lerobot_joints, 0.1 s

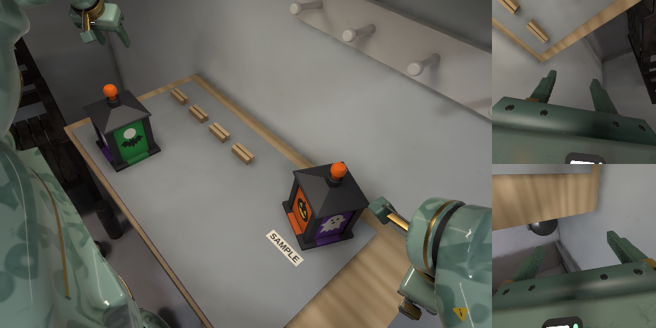R joints 93 68 -70 118 -144 113 -89, 506 -343 243, 43 -10 -90, 89 19 41, 110. L joints 60 94 -40 112 -139 103 -152, 439 548 243, 36 30 -89, -66 75 -1, 60. Torso joints 300. Base. Camera 162 -286 695, 46 47 -76, 76 -65 6
{"right_j1.pos": 93.4, "right_j2.pos": 67.7, "right_j3.pos": -69.5, "right_j4.pos": 118.3, "right_j5.pos": -144.5, "right_j6.pos": 112.5, "right_j7.pos": -89.2, "right_grip.pos": 100, "left_j1.pos": 60.0, "left_j2.pos": 93.6, "left_j3.pos": -40.0, "left_j4.pos": 111.7, "left_j5.pos": -139.2, "left_j6.pos": 102.8, "left_j7.pos": -151.9, "left_grip.pos": 55, "t1.pos": 299.6, "forward.pos": 0.0, "left.pos": 0.0, "turn_left.pos": 0.0}

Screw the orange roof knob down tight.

{"done": true}
